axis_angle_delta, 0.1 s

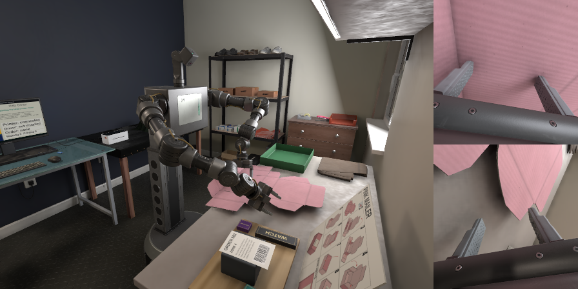R 726 -159 822, 46 63 -63, 21 61 76, 70. L 461 55 780, 15 -25 -96, 99 7 14, 100. Base. Camera 978 -995 1374, -53 79 -31, 83 55 0

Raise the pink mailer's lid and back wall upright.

right position: 0.1 0.1 -0.1; rotation: -0.81 0.32 -0.49 0.1
left position: -0.1 0.0 -0.3; rotation: -0.02 -1.00 0.00 6.3
base: 0.0 0.0 0.0
